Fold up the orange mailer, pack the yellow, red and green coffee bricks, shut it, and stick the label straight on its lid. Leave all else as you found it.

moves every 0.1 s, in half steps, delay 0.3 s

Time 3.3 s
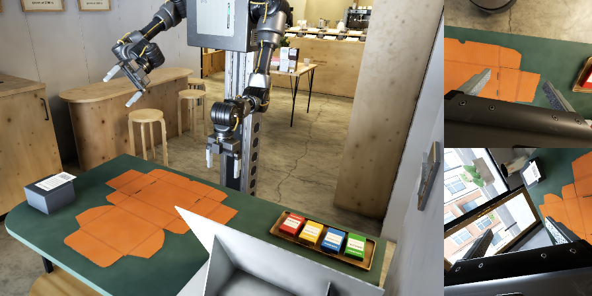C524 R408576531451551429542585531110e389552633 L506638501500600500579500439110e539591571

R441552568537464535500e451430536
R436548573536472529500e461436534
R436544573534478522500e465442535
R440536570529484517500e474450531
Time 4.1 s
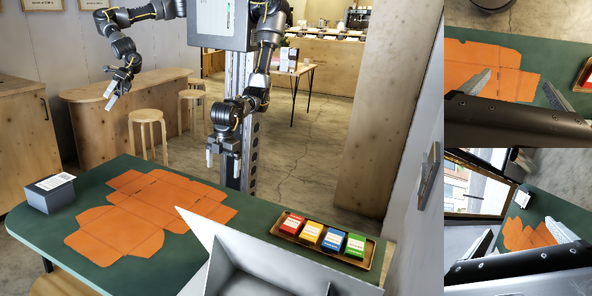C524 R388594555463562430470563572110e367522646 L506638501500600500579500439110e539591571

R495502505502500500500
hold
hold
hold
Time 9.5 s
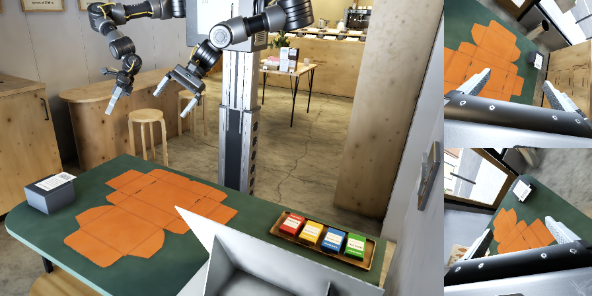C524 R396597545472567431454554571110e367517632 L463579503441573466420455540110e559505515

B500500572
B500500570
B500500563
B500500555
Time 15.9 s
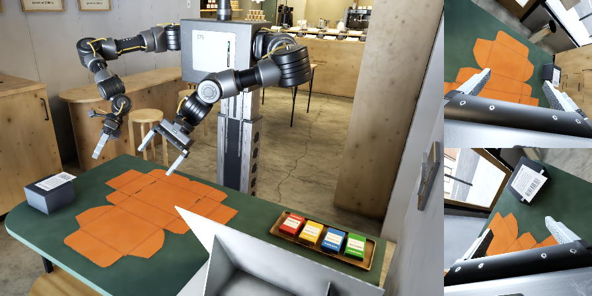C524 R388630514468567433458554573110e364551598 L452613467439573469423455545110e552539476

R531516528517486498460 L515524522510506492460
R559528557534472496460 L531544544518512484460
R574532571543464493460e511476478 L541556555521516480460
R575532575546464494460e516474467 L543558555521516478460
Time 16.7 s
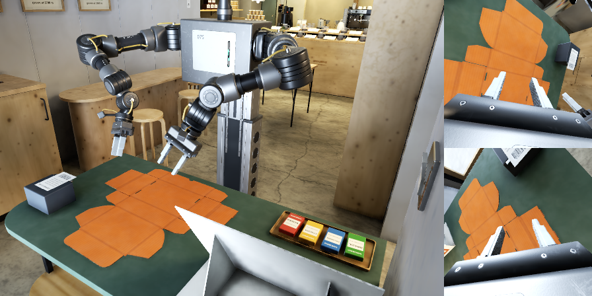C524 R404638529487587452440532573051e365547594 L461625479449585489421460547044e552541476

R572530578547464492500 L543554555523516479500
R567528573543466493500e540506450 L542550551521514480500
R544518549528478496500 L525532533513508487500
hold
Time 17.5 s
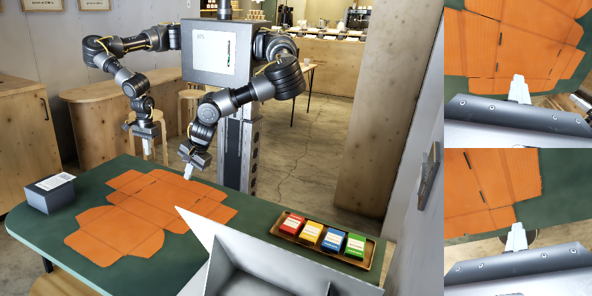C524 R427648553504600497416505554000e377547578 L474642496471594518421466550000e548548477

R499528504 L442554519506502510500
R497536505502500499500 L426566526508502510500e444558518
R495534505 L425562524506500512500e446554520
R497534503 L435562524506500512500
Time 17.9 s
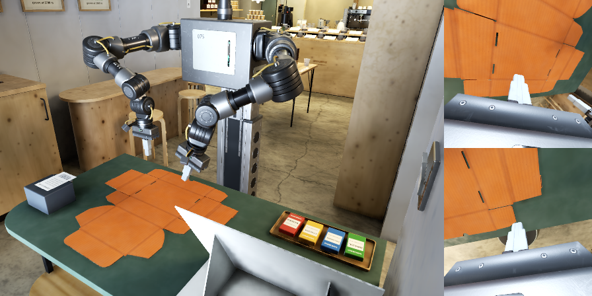C524 R427650554504600497416505554000e377548579 L470646498469593520421463550000e547550477

R499532504 L450556519504500509500
R501532502 L469546511503500507500
R500532500500500502500 L482538506
R500532502501500502500 L494534501
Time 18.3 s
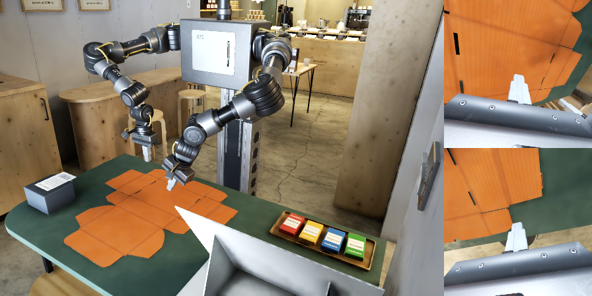C524 R426657555505600498416505554000e377554579 L456659503463589525425455548000e535562481

R500532502501500502500 L498530501
R500528500501500502500 L502524500500498500500
R501524496501500502500
R504516493501500502500
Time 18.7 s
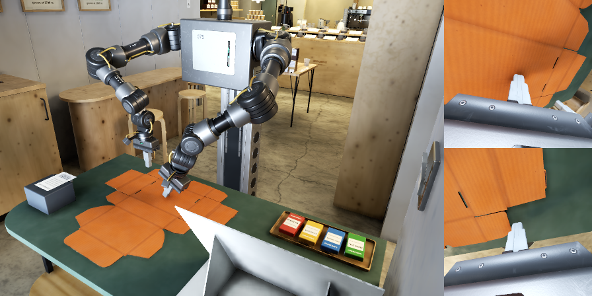C524 R426664555504600499416504554000e378559579 L452666504460588526426453548000e531569485

R508506492
R511504488
R513504489
R511504490
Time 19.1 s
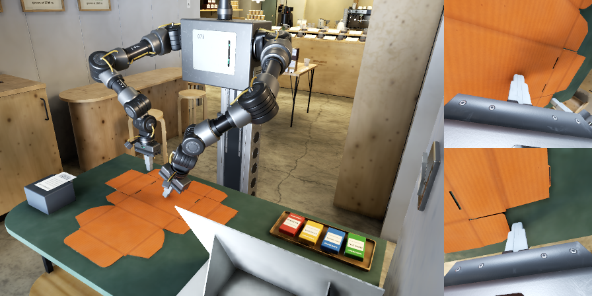C524 R426667555501600500416501554000e381562578 L452666504460588525426452548000e531569485

R508502492499500496500
R506488493493500486500
R506472493485500476500e447482551
R511462488481500469500
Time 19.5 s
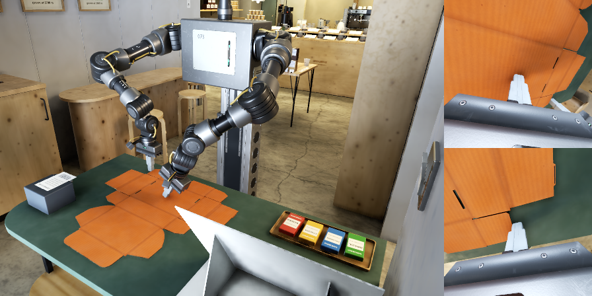C524 R428667554501600500416501554000e383563576 L452666504460588525426452548000e531570485

R516462485479500466500
R523466483481500467500
R527470480481500469500
R533474475484500472500
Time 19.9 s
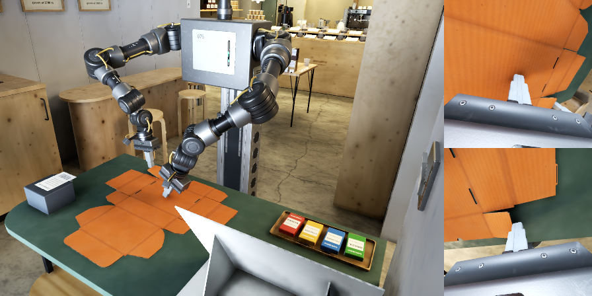C524 R429662553517598490417520553000e374560585 L452666504460588525426453548000e531569485

R538480470487500478500
R547490464496500493500
R556502462504500507500
R564510455512500517500e575492390
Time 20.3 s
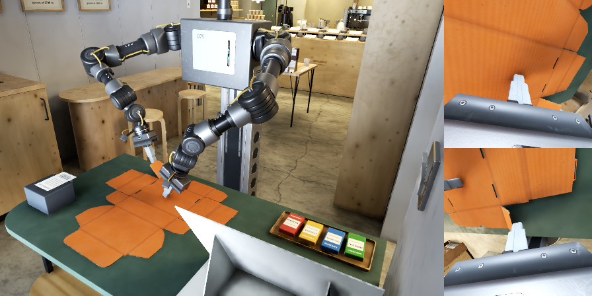C524 R434655550536591478424542549000e366561598 L452666504460588525426453548000e531569485

R568526454515500524500
R566550456515500524500
R554564463512500519500 L502522500
R532546477508500510500
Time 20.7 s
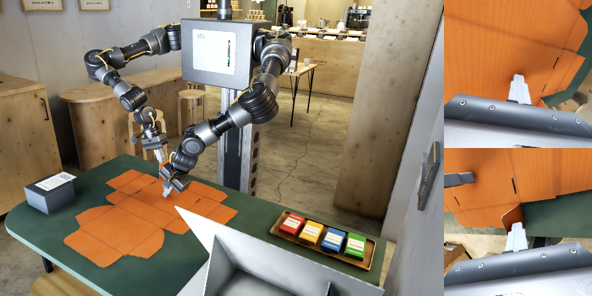C524 R446656542530594482421535550000e375562585 L452666504460588525426452547000e531569485

R508512492
R485478505
R465452517500500500500
R451436524501500502500
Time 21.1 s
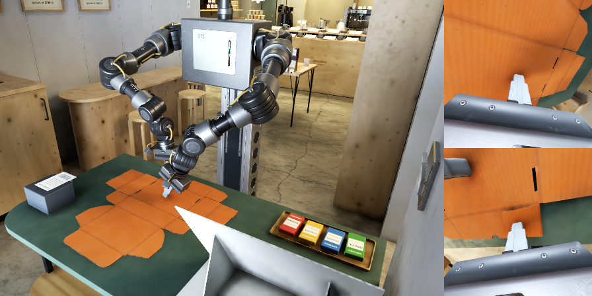C524 R455665537519598489418522553000e394566568 L452666504459588525426452547000e531569485

R448438529503500505500e459438515
R446442530506500508500
R446448530508500510500
R465470519506500508500
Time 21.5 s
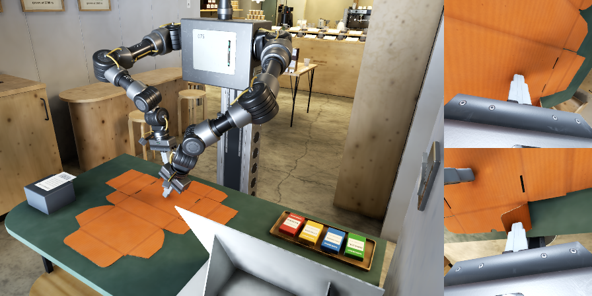C524 R449655541518598489418521553000e388560571 L452666504460588525426452547000e531569485

R484490507
hold
hold
hold
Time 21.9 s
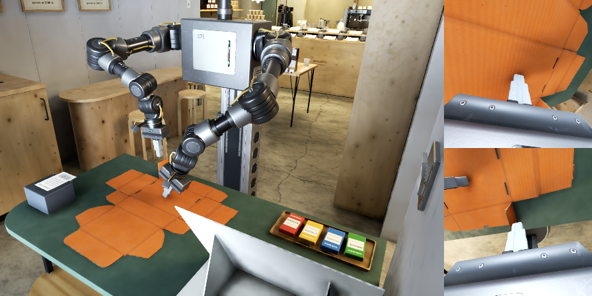C524 R440646546512599492417514553000e382549573 L452666504460588525426452547000e531570485

hold
R497504495
R496504493
hold
hold
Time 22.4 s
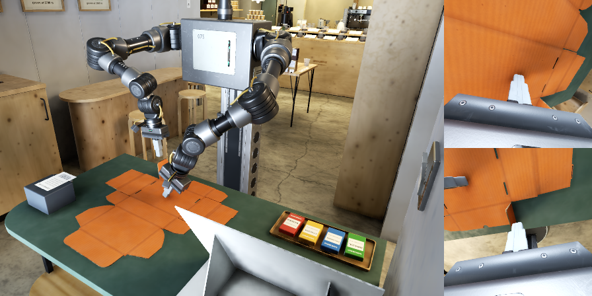C524 R440646546512599493417514553000e382549573 L452666504460588525426452547000e531569485

hold
R464500469499500504500
R430500439498500508500
R417500425496502509500
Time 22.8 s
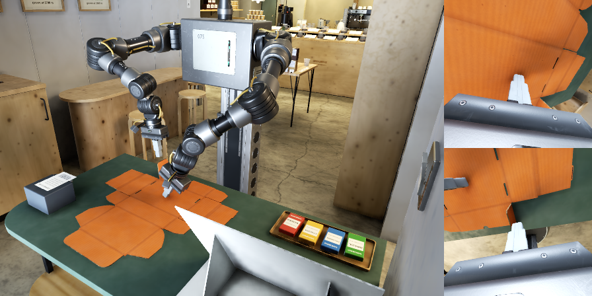C524 R440646546512599493417514553000e382549573 L452666504460588525426452547000e531569485

R417502423496502509500
R419512426493500511500e503492497
R420522428489500512500e505502495
R420536430484502515500e504520499
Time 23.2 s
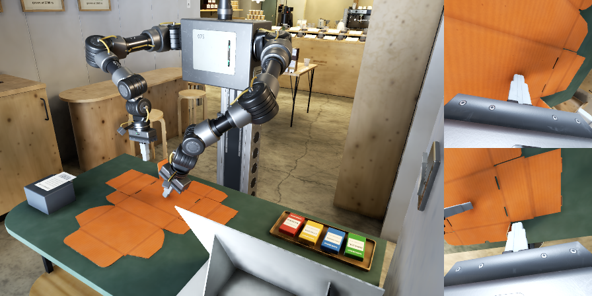C524 R427646534507599491416511554000e381547574 L452666504460588525426452547000e531569485

R421548432480502516500e507530497
R425556435479502518500
R430556439479502518500
R447560453484502515500
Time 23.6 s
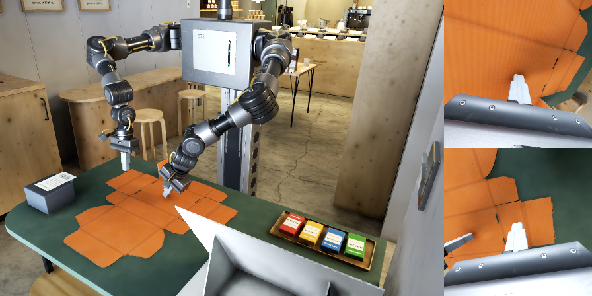C524 R410651519497598483416507554000e382547573 L452666504460588525426452547000e531569485

R464564469489500510500
R481552483496500507500
R496534493501500506500
R506518493
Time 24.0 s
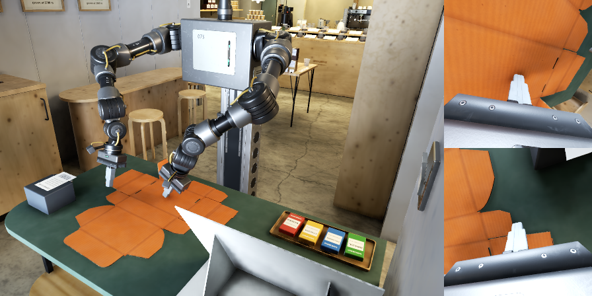C524 R397662509486595471416504554000e385556572 L452666504460588525426452547000e531570485

R510518492
R515518489
R520518486
hold
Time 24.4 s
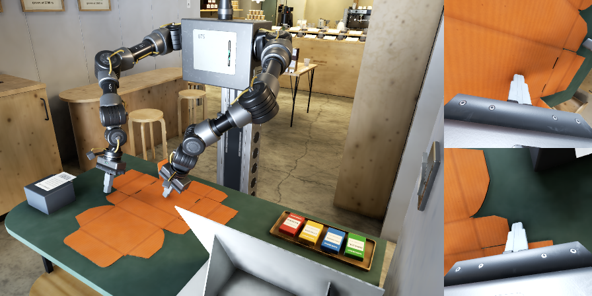C524 R396666508482594471416501554000e389561570 L452666504459588525426452548000e531570485

R518516486497500493500
R518502486491500484500
R518486486486500474500 L502522500
R513470489481500469500 L502522500
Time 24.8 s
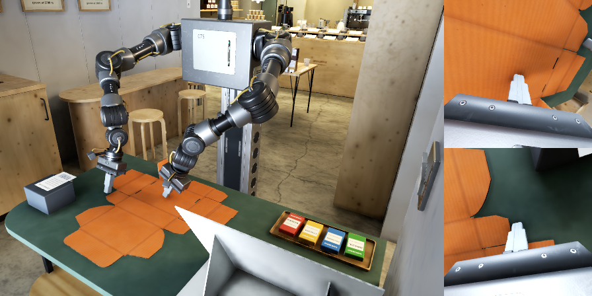C524 R396666507482594471416500554000e390561570 L452666504460588525426453548000e531570485

R520464486479500466500
R524466483479500468500
R532472479481500469500
R539476474482498471500
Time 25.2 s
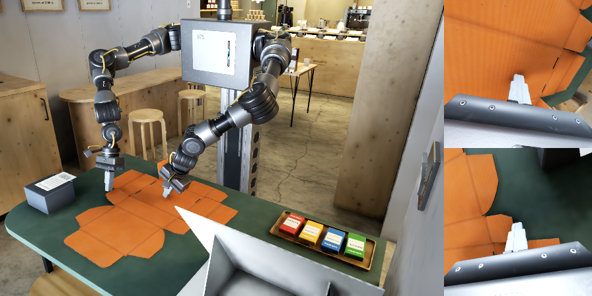C524 R398662506498592462418520553000e382560576 L452666504460588525426452547000e532570485

R537484474487500478500e493506511
R539490472496500493500
R549496466506500508500
R561512459514500520500 L501522502
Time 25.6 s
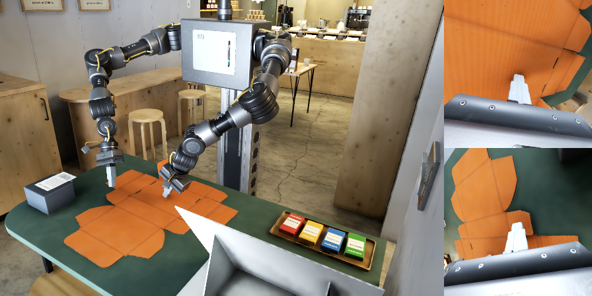C524 R405656502516585450424543549000e375561584 L452666504459588525426452547000e532570485

R568530454517500524500
R566552456515500524500
R556564464512500519500
R532546479
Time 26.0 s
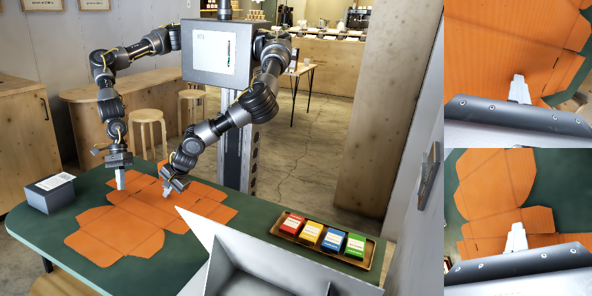C524 R416656495510588454421535550000e383560575 L452666504460588525426452547000e532570485

R506514493
R482478508
R463452518500500502500
R451438524501500504500
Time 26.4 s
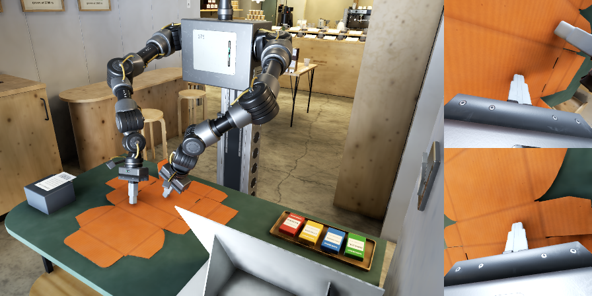C524 R425665489500592460418523553000e403566562 L452666504459588525426452547000e531570485

R448440529505500505500
R444444530508500508500e459440517
R446450529508500510500e468444513
R465472519e485464505
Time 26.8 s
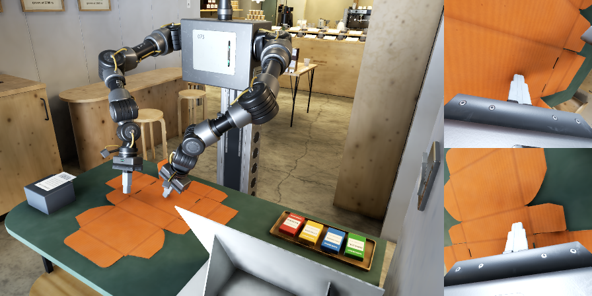C524 R418655493498592460417521553000e395559565 L452666504460588525426452547000e531570485

R484492507503500503500e496488501
R496502499
hold
hold
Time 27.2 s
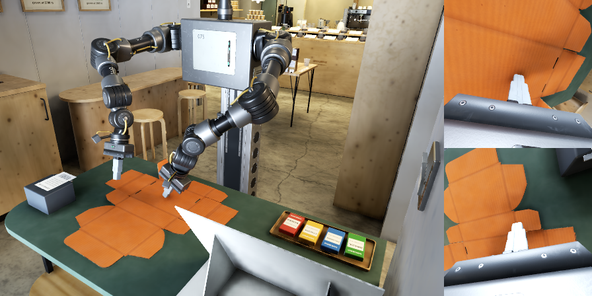C524 R410646499493593464417514553000e388549568 L452666504460588525426452547000e531570485

hold
R473528512513500497500
R449552527524498493500
R438566535528498492500
R443564532526498496500
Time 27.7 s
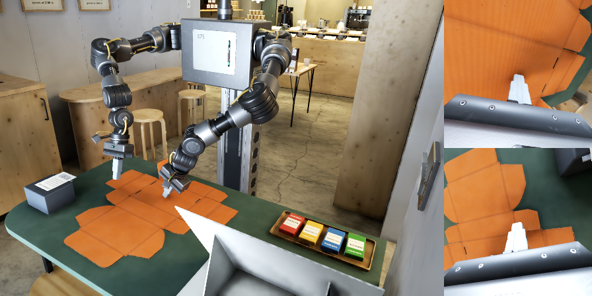C524 R410646498493593465416514553000e388549568 L452666504460588525426452547000e531569485

R460562523521498499500
R474558513514498501500
R489546504508500502500
R496532499503500503500
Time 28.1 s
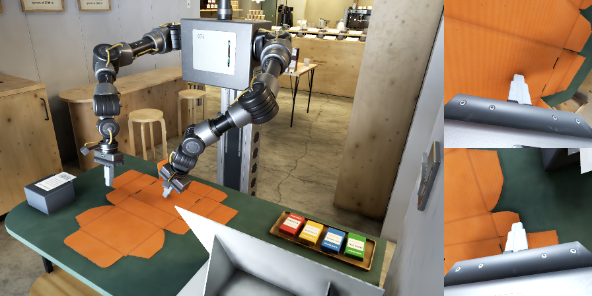C524 R399658505497598482416507554000e390555567 L452666504460588525426453547000e531569485

R503518495
R508512492
R515512489
R517512488
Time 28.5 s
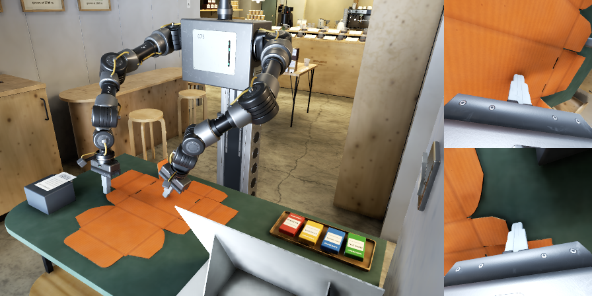C524 R396667507496599489416503554000e396562565 L452666504460588525426452547000e531569485

R515512489
R512508491497500495500
R510496492493500486500 L500522502
R510478492485500476500
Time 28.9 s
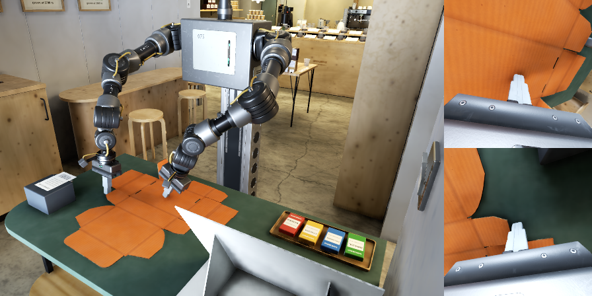C524 R397667507494599490416501554000e399562564 L452666504460588525426453548000e531569485

R511468490481500469500
R515464487479500466500
R520468484481500469500
R523472483482500471500
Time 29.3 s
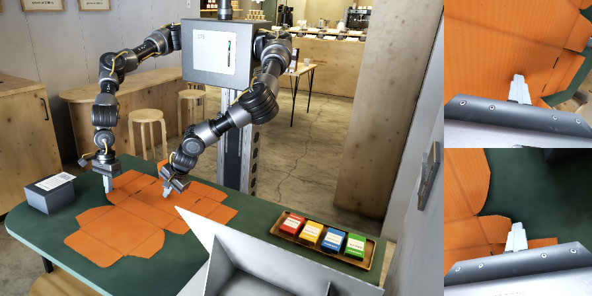C524 R398665505503599484416511554000e393561567 L452666504460588525426452547000e531569485

R527478480486500474500
R530484476488500481500
R537490472496500493500
R547498466506500508500
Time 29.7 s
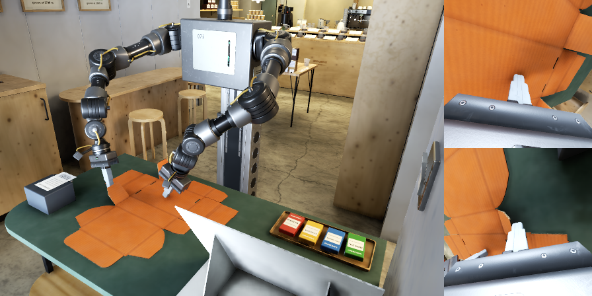C524 R402657503524592470422537550000e382560576 L452666504460588525426453547000e531569485

R561512457514500520500
R569530452516500526500
R566554456515500524500
R554568463512500519500
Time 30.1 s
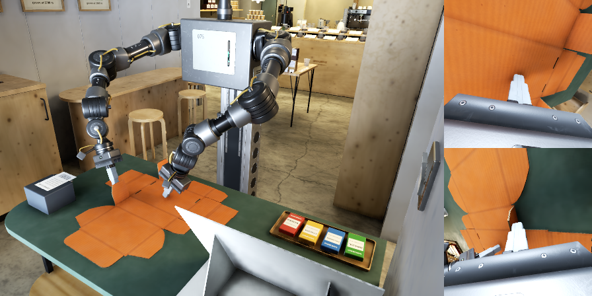C524 R410655498529590467424543549000e384561574 L452666504460588525426453547000e531569485

R530548478507502512500
R506514491
R496510499500500500510 L496502499500500500500
R497506497500500500505
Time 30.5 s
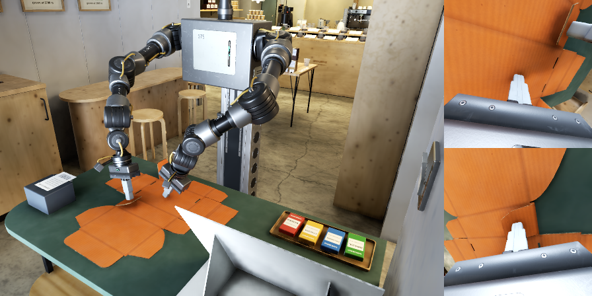C524 R424664489515596477418525552000e409566559 L452666504460588525426452547000e531570485

hold
hold
hold
R484478509501500502500 L500506500
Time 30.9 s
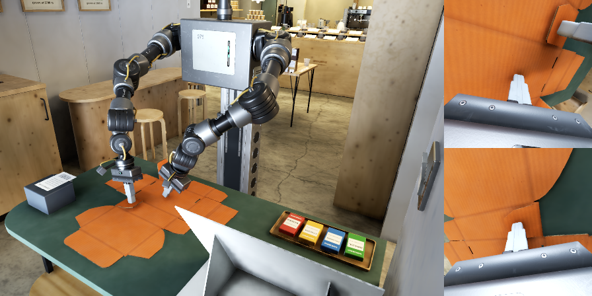C524 R425664489515596477418525552001e411566558 L452666504459588525426452547000e532569484

R467450519501502504500
R453438526503502507500
R450442529504500507500
R450446529508500510500
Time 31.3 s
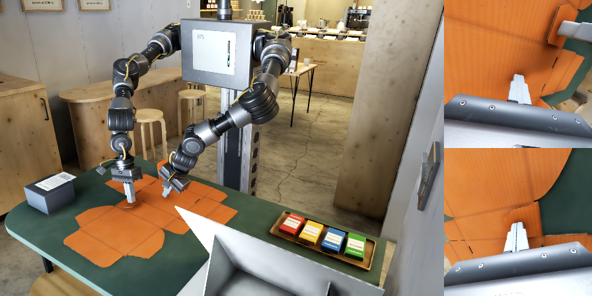C524 R424663489514597478418524552000e409565559 L452666504459588525426452547000e532569485

R452452530508500510500
R469470519
R486490507503500503500
hold
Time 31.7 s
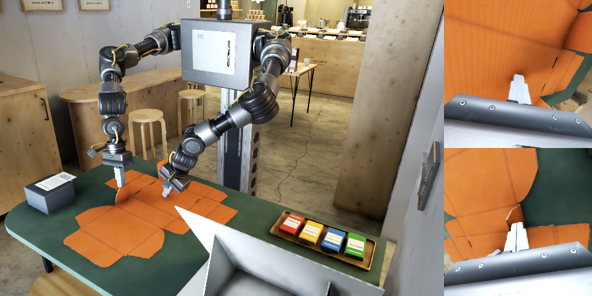C524 R414650495508598480417517553000e397554562 L452666504459588525426452547000e532569485

hold
hold
hold
R501502502
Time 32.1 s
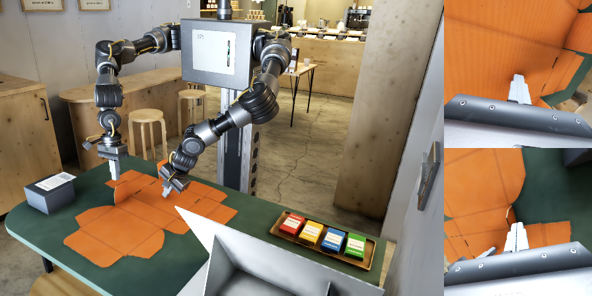C524 R410646498505598483417514554000e394550563 L452666504459588525426452547000e532569485

R501502502
hold
hold
R515494514509520496540 L500498500500500498500
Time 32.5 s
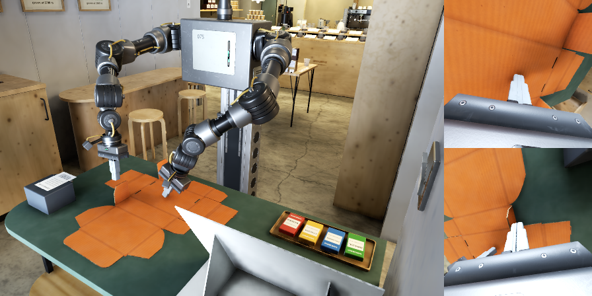C524 R410646498505598483417513554000e394550563 L452666504459588525426452547000e532569485

R531486528518540494540 L502488500499500496500
R540482532520548494540 L505480497
R542484530517548496540 L512474491497500495500
R541490526513550497534 L531468474494500490500
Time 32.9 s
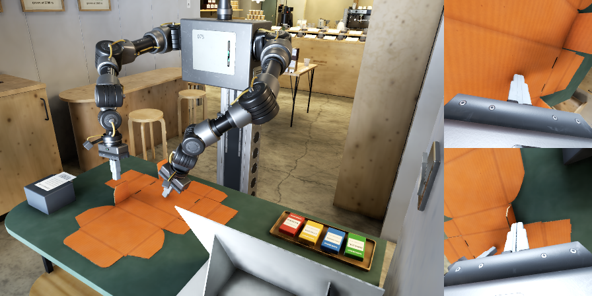C524 R411646499505599485420513558001e394550563 L452666504460588526426452547000e532569484

R537496519508552500500 L545462457493500488500
R537500517506552501500 L553460447491500484500
R538500515506552501500 L555462447491500484500
R538500513506554501500 L558460446490500483500
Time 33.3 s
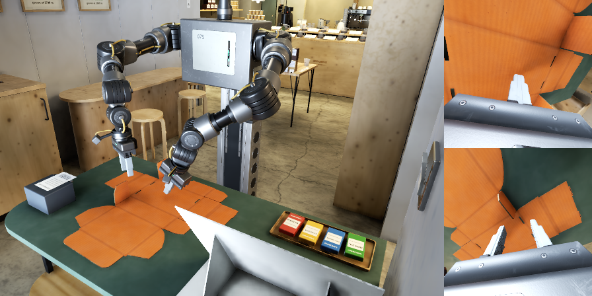C524 R419643505505600495446507584059e397550562 L455661501463590523424457548000e533564482

R536500513503554503500e516502491 L558460444490500483500
R538502515503552503500e520488486 L556460443490502483500
R538506513503550503500e524486483 L552468442490502483500
R535522508504548501500e528508486 L544488434489500485500
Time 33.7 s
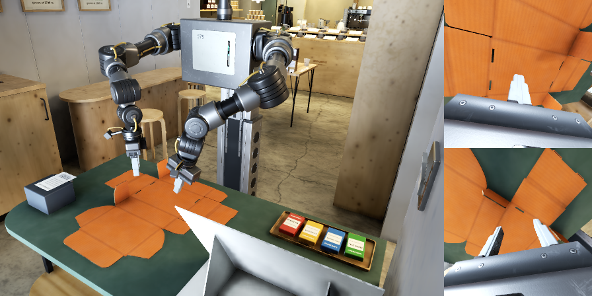C524 R427643508503600498482503598064e399553561 L467652490474595517420469551000e538554479

R534540502502544500500 L534510426489498487500
R533558498502540500500 L522532415488500489500
R532568493500538500500 L513548411490500491500
R527570492500534500500 L509552416490500491500
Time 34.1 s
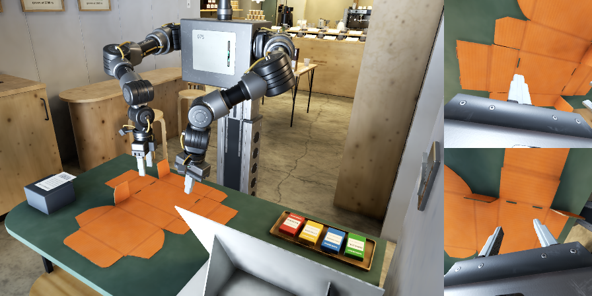C524 R435645511500600499519501598064e404552558 L478646477484598509417482553000e541545477

R524566493500528500500 L509550428489500493500
R517550496500518500500 L505546452491500496500
R509538498498510500500 L502542474495500497500
R504530499498504500500 L500538490497500497500
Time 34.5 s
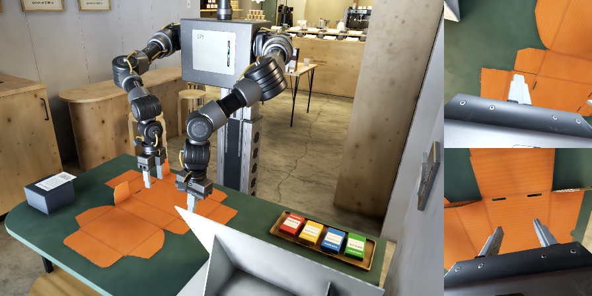C524 R442658510500600500546500589064e413563556 L481655459491600502416492554000e533550479

R500526502 L500534498497500497500
R500520502 L498530500497500497500
L499528498
L492518500499500498500
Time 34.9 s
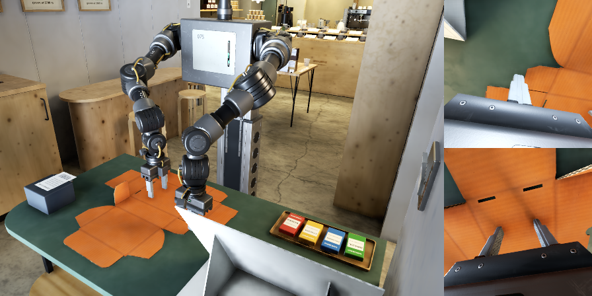C524 R444667509500600500554500584064e419570556 L482663452494600498416496554000e527558483

L488508506
L484510509
L481510510
L482510508
